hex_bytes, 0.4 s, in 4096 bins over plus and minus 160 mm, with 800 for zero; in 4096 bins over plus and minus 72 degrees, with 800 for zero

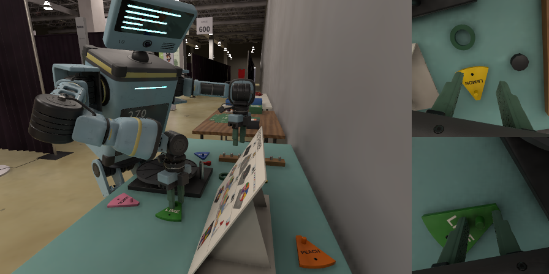R -100 410 661, 0 100 0, 59 0 81, 32. L 141 272 908, -1 100 0, 63 1 78, 46. Base. Camera 433, 0 27 96, 100 0 0

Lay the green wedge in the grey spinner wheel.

8018008008047F2800FF480080080080080080094C800800800
